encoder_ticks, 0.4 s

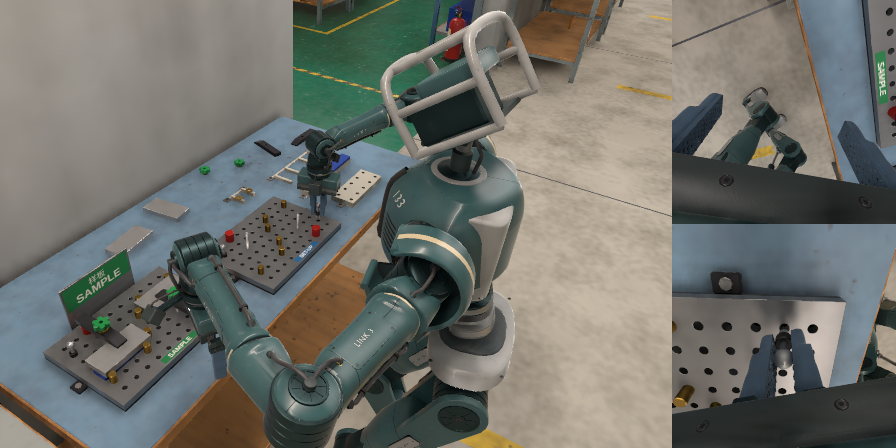R joints 86 66 -100 115 -97 79 -43, 399 -293 59, 0 0 -100, -100 -4 0, 15. L joints 116 77 -107 117 99 -95 86, 373 349 195, 0 0 -100, 72 -70 0, 110. Torso joints 388. Base. Camera -1 888 941, 23 -77 -60, -95 -31 5
3029,2796,910,3353,945,2943,1561,15,3363,2923,832,3384,3174,970,3024,110,388,0,0,2048

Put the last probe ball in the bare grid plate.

3027,2798,910,3352,943,2940,1559,0,3363,2923,832,3384,3174,970,3024,110,388,0,0,2048
